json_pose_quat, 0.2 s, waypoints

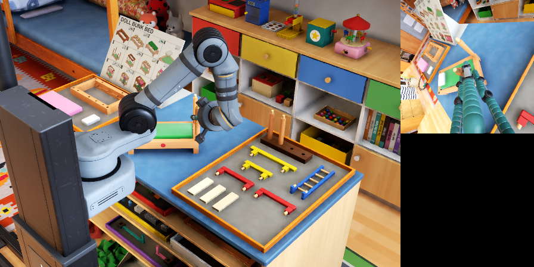R 547 48 155, 38 78 -50, 90 -44 1, 26. Base. Camera -578 -1011 1106, 61 57 -55, 69 -73 1
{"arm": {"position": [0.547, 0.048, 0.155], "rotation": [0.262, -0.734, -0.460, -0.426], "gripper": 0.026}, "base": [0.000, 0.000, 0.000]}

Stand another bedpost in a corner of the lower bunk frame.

{"arm": {"position": [0.545, 0.050, 0.151], "rotation": [0.267, -0.733, -0.463, -0.421], "gripper": 0.017}}
